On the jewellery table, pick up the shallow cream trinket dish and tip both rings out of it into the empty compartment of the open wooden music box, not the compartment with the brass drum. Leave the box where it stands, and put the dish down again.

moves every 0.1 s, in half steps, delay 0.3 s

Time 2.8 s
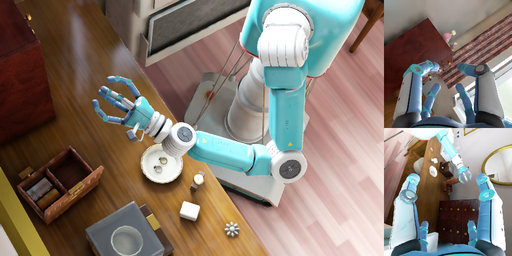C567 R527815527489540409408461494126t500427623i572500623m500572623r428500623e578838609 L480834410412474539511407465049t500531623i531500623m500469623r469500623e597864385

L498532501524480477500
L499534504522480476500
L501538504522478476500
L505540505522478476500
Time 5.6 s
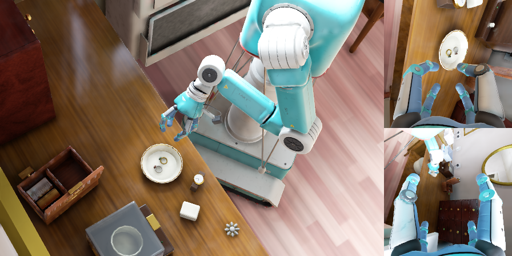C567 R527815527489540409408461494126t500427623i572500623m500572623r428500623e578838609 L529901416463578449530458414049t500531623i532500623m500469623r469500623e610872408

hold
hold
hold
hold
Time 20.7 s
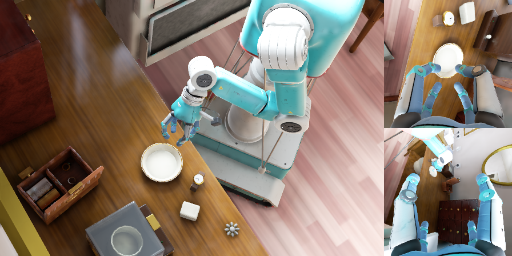C567 R527815527489540409408461494126t500427623i572500623m500572623r428500623e578838609 L530895410478585452526458413041t500527623i527500623m500473623r473500623e607876424

hold
hold
hold
hold
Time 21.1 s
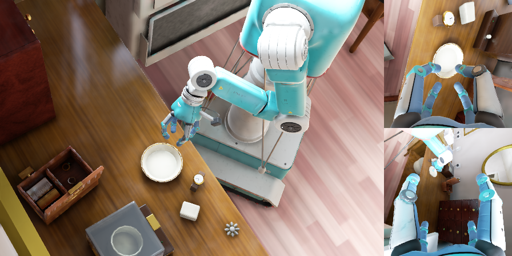C567 R527815527489540409408461494126t500427623i572500623m500572623r428500623e578838609 L530895410478585452526458413041t500527623i527500623m500473623r473500623e607876424

done
